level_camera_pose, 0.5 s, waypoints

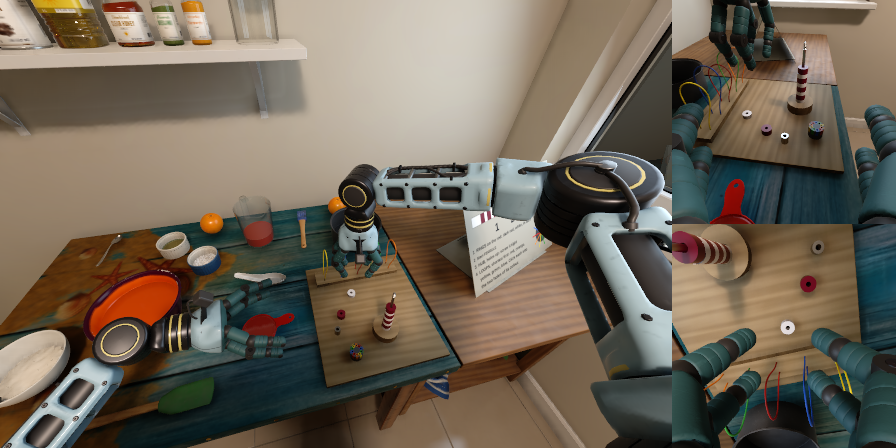R 48 466 392, 1 100 -1, -100 1 1, 39, tips 19 -28 131, 19 27 131, -19 26 131, -19 -27 131. L -127 451 258, 90 26 35, 36 0 -93, 112, tips 19 66 131, 19 -66 131, -19 -66 131, -19 66 131. Base. Camera 1388, 0 65 76, 100 0 0
R512616348501600499400501501039t500500500i500500500m500500500r500500500 L468613314590526535536500407112t500500500i500500500m500500500r500500500 B500500500

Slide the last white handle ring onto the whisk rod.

R510645350501600500401501511037t500501500i500499500
